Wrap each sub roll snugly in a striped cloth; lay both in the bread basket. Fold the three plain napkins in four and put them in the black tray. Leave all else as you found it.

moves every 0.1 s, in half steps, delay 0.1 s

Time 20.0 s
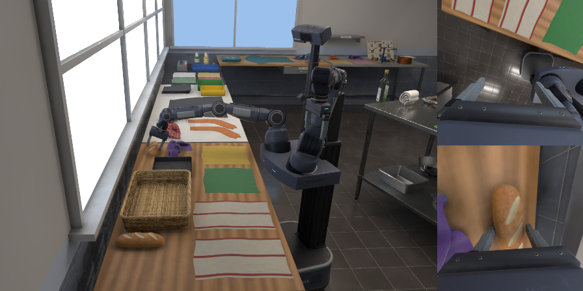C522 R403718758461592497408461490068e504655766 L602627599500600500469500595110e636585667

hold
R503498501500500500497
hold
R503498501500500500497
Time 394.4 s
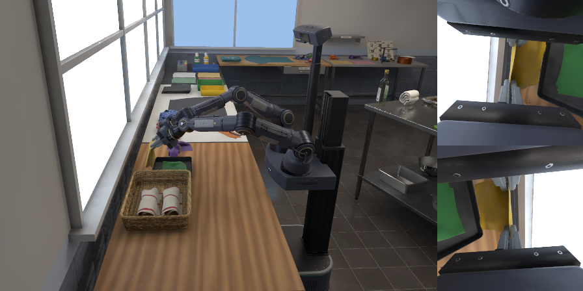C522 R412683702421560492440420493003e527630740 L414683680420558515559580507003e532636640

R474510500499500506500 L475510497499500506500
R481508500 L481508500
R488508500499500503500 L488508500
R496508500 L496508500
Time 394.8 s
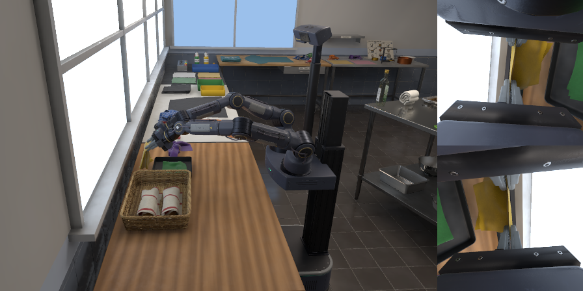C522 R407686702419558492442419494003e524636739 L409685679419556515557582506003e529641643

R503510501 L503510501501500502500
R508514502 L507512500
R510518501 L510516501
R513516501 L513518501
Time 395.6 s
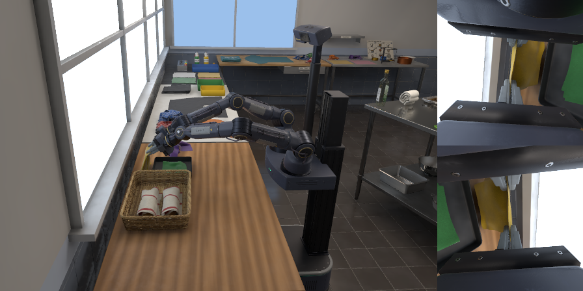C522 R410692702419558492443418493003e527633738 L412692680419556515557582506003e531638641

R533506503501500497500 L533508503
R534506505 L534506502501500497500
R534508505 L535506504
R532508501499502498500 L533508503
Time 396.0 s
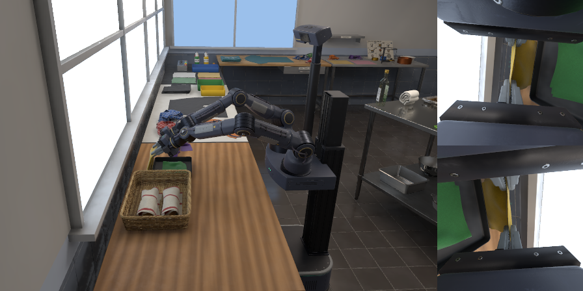C522 R417694703420559492441419493003e530627736 L419693680419557515558581507003e534632640

R530510502501502497500 L530510502499500498500
R528510503501500497500 L528510503
R528512503 L528510503501500497500
R528510503501500497500 L529512505501500497500
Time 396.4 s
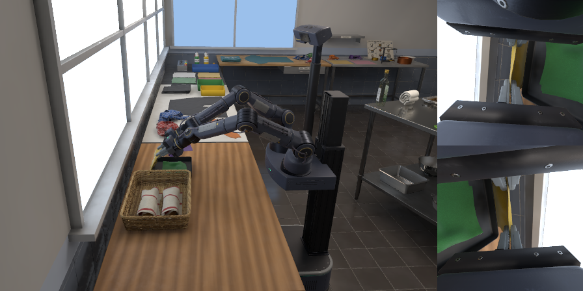C522 R422697703421560493440420493003e534623733 L424696681420558515559580506003e536628640

R530512502 L530514502501500497500
R528512503501500497500 L528512503501500497500
R527512502 L528514503
R527514502501500497500 L528514503499500498500
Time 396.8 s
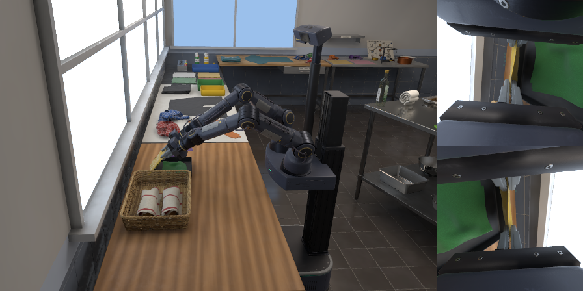C522 R428699703422562493438422493003e537621730 L430699681421559515561579507003e537625640

R528514503 L528514503499500498500
R527514504499500498500 L527514502501500497500
R525516503501500497500 L525516503501500497500
R523516502501500497500 L523516502501500497500
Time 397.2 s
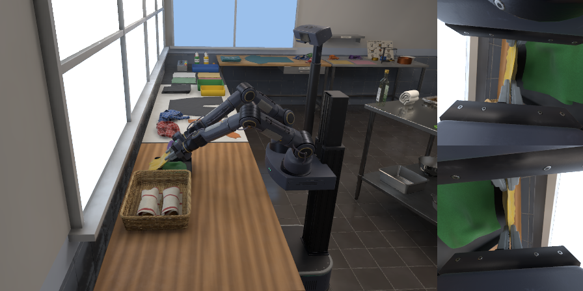C522 R433703704423563493437422493003e540619726 L435702681422561515562578507003e538624639

R521512503 L521514503501500497500
R515508502499500498500 L517510504
R511506502 L511504502499500498500
L507504500
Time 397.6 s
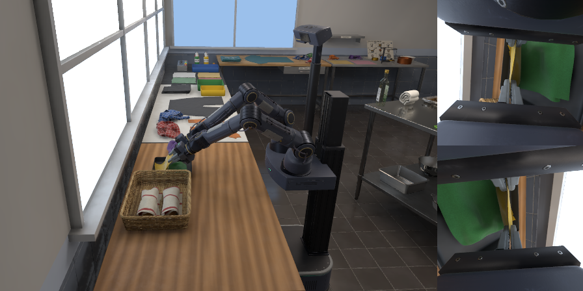C522 R437705704424564493436423493003e542619723 L439705682423562515563577507003e539625637

hold
R503498501 L503498501
hold
hold
hold
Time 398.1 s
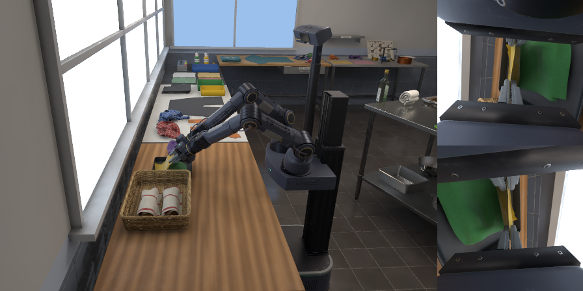C522 R437706704424564493436424493003e542619723 L439705682423563515564577507003e539624637

R506502501 L506502501
R510506501 L510506501
R515510502 L515510502
R521514503 L520512502
R524516504 L524516504
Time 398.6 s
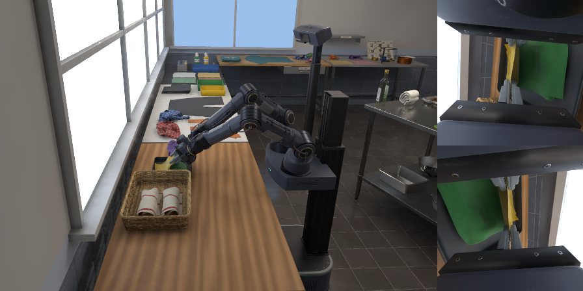C522 R439708704424565493436424493003e545620719 L441707682423563515564577507003e539626635

R525518503 L525518503
R528520503 L527520504
R528518503 L528520503501500502500
R525516503 L525516503
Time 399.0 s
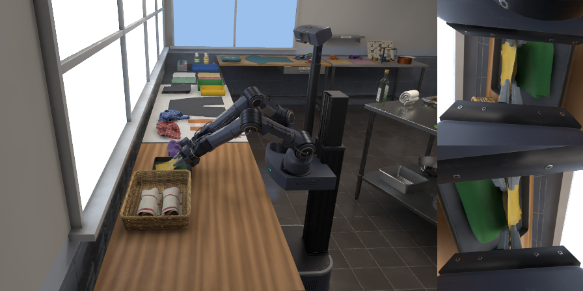C522 R445712705424565493436424493003e550624710 L446711682423562515564577507003e539629631

R521514503501500502500 L520512502499500503500
R515510502499500503500 L517510504
R511506502 L514506503
R508502502
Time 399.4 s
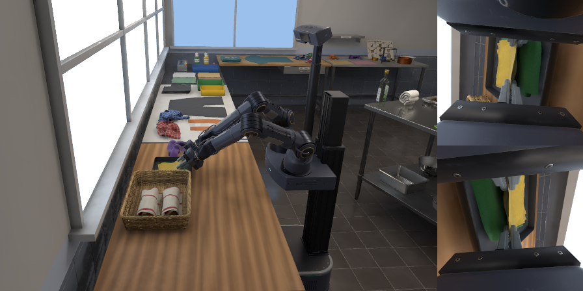C522 R448715705423564493437423493003e554627704 L450714683422561515563578507003e539631628

hold
hold
hold
R501496502
R501496502501500502510 L501496502498500501510
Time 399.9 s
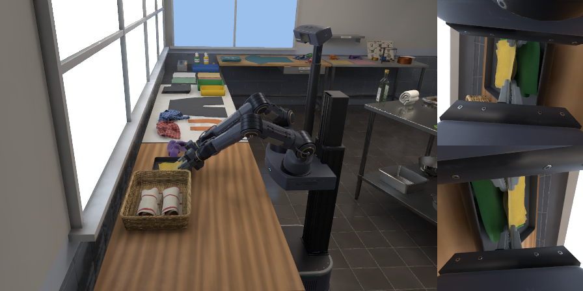C522 R449715705423564493437423493003e554627703 L451714683423561515563578507003e539631628

R501496502
R503498501500500500500
hold
R504496502 L503496501
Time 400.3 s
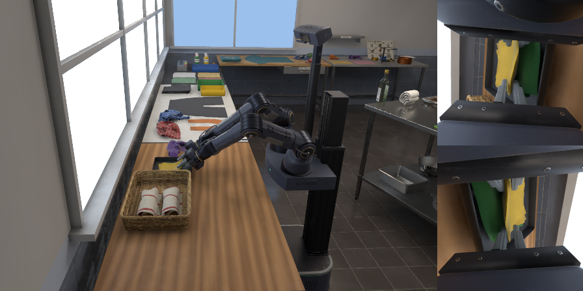C522 R449715705423563493437423493013e555627703 L451714683422561515563578506013e539631628

R511488502 L512490500
R518482503 L519482497
R523478502 L524478497
R524478504 L524476497
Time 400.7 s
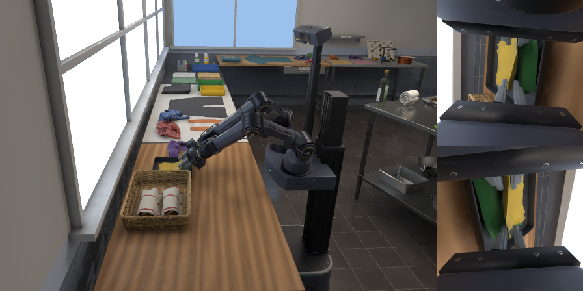C522 R452712705423563493437423493013e558625703 L454711682422561515562578506013e541628627

R524478504 L522478498
R522478505500500500503 L523478499500500500503
R522474505 L523476499
R521470503500500500505 L523472502500500500505
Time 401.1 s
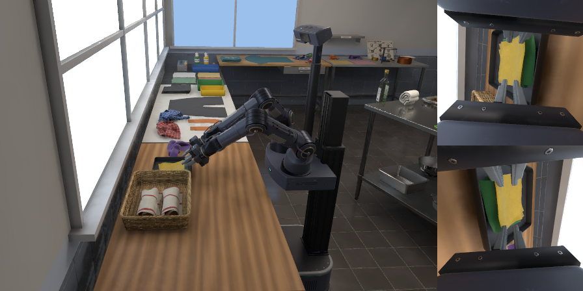C522 R456707706423563493437423493013e562620704 L458707681422561515562578506014e545623626

R521472503 L521472503
R522472500500500500507 L521470503
R521474503 L521472503
R519474504 L518472503
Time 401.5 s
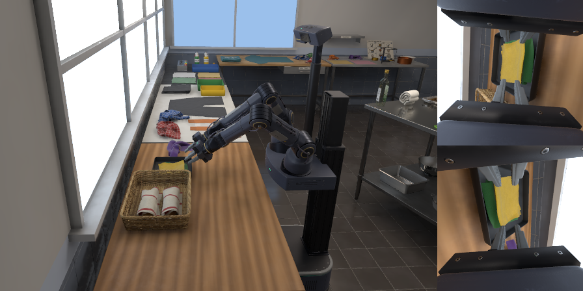C522 R460701706423564493437423493020e566614707 L462701682422561515562578506018e549618626

R514482503 L514484503
L506492501500500500503
L501498502
hold
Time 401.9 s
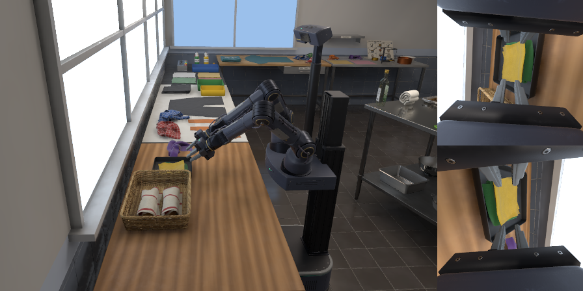C522 R462699706423564493437423493020e568612708 L464699682422561515563578506018e551616626

hold
hold
hold
hold
R503498508496502498500 L504498502
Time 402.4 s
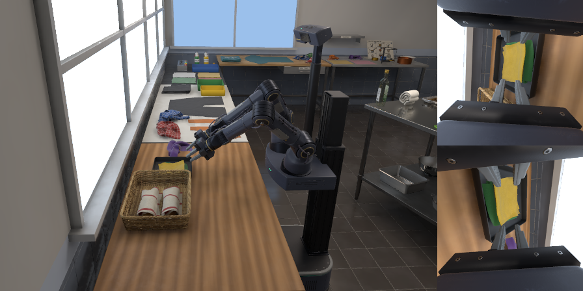C522 R462699706423564493437423493020e568612708 L464699682422561515563578506021e551616626

R502496515494506494500 L505498504500498496500
R502494525492510488500 L507500507499498491500
R502492529490514485503 L506500510498500489500
R501492535488516481500 L508500509498500489500
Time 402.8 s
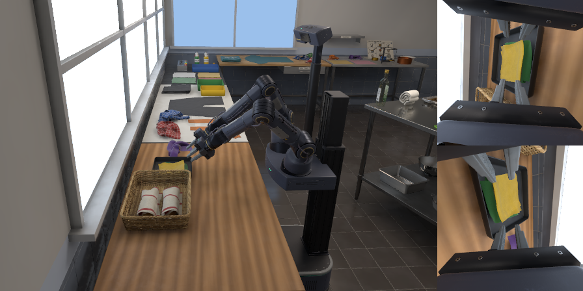C522 R462698710428569495431428502020e562604721 L465699683426565514566574506021e551613629

R503492538487518480500 L511498510497498488500
R504490543486520478500 L512498511496498486500
R504492540486520478505 L510498512497498488500
R504494540486520478500 L511500510497498488500
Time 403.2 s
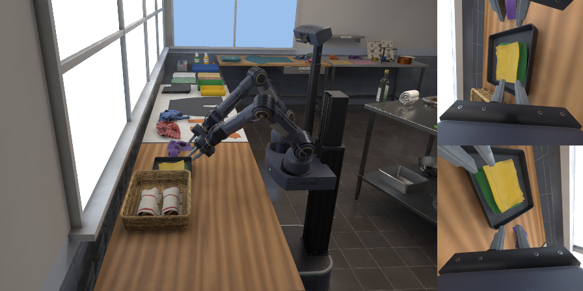C522 R462697719439579497422440518025e553599744 L467699685432572512573568506021e552610634

R504496540486518478500 L511500510498498485500
R504498540486518478500 L511498510498498485500e497496514
R504500540486520478500 L512498511498498485500
R503500538488524481500 L511498510497498488500
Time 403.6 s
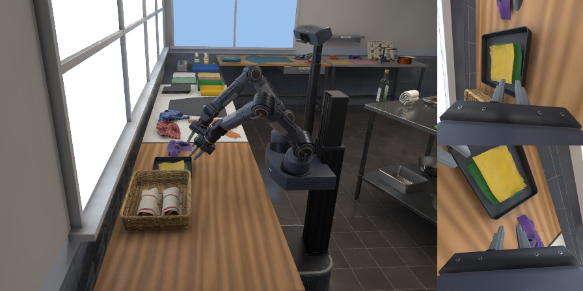C522 R463697727452588497417456535025e548600758 L469699687440579509580560506021e552609636

R501502539490526485500 L513500509497498488500
R500502540491528486500 L513500509497498488500
R501504542491528486500 L511500510498498485503
R500504540493528485500 L511498510498498485500
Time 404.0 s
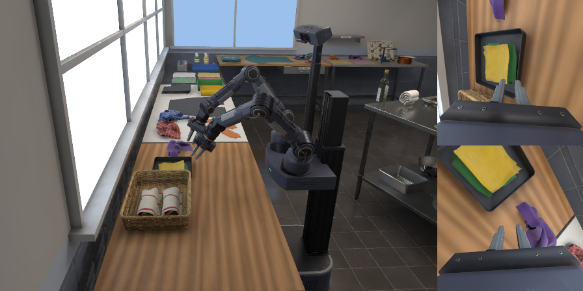C522 R462697736462592499422468554025e546601762 L471699689448585507585552506021e550610637

R498504542493528485500 L513498509498498485500
R499506539493526485500 L511498510497498488500
R500508540492526484500 L511498510497498488500
R499508539490528485500 L511498510497500488500
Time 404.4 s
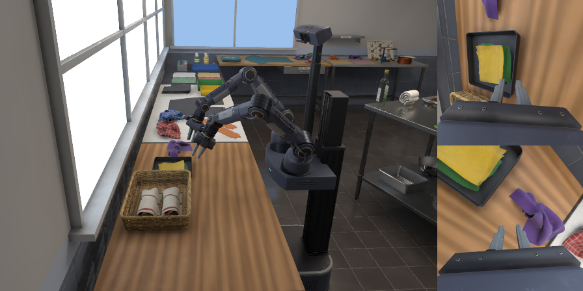C522 R462699744472596501432480570025e543604765 L473699691456590505590543506024e548612638

R497506540491528486500 L514500510498500485500
R499506539493528485500 L513498509498498485500
R499508539493528485500 L513498509499498487500
R499510539494528487500 L511498510497498488500
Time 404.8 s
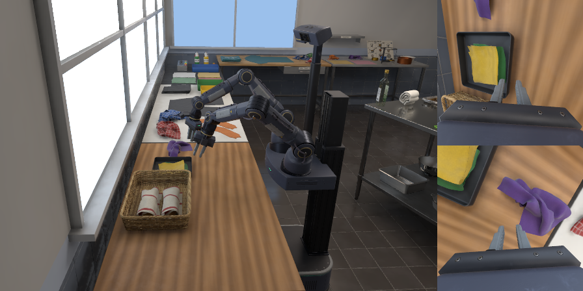C522 R461701753483599499447492584025e539608768 L475699693466594503594533506024e546614640

R499512536496528486500 L511498510497498488500
R499518536498528485500 L511496510496498486500
R498522537499528487500 L513498509498498485503
R499524536500526488500 L513498509499498487500
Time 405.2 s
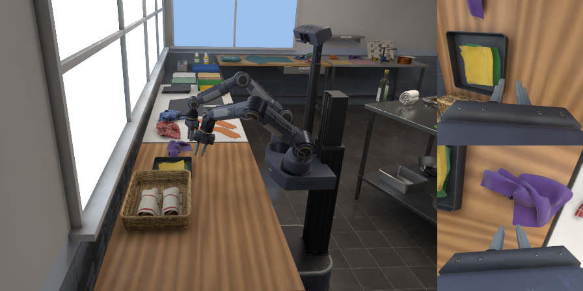C522 R460705761494600500465498594025e535613770 L477699695476597500597523507024e543616642

R499522529499522491500 L510498505498498489500
R501516521500518493500 L508498505
R501512513500512496500 L505498504500500496503
R502504506501506497500
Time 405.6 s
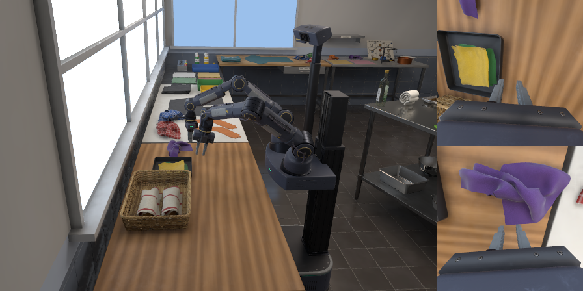C522 R460709766499600500478500598025e532617770 L478699696482598499598518508027e542617644

hold
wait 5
R502498499
L502500496
hold
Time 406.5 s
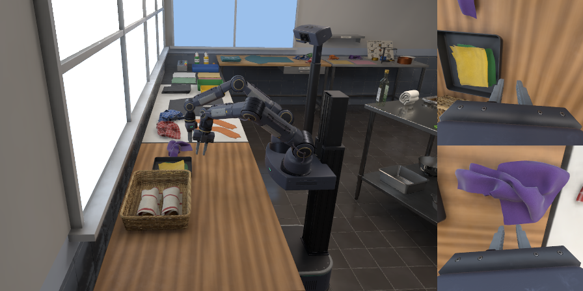C522 R459709766500600500479500598025e531618770 L478699696483598499598517508027e542617644

L502498499
R502498499
hold
R502504499
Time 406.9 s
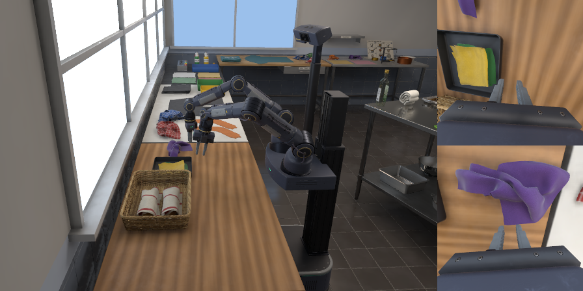C522 R459709766500600500479500598025e531618770 L478699696483598499598518508027e542617644

R502510499
R503518501
R503524501500502500500
R501530502
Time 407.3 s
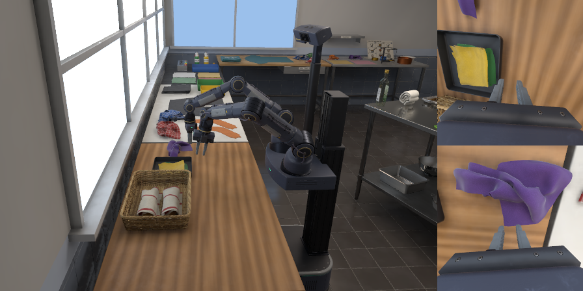C522 R459712766500600500479500598025e530619770 L478699696483598499598517508027e542617644

R501534502
R501534502
R502528499500502500500
R502522499
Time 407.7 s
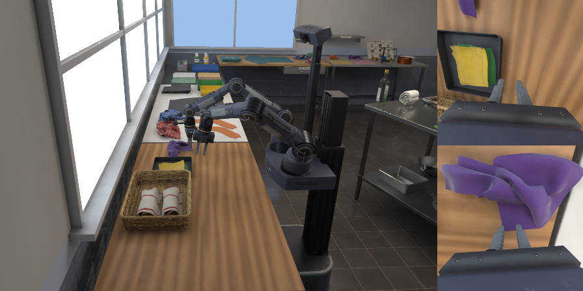C522 R459719766500600500480500598025e528623770 L478699696483598499598517508027e542617644

R503514501
R501506502
hold
hold
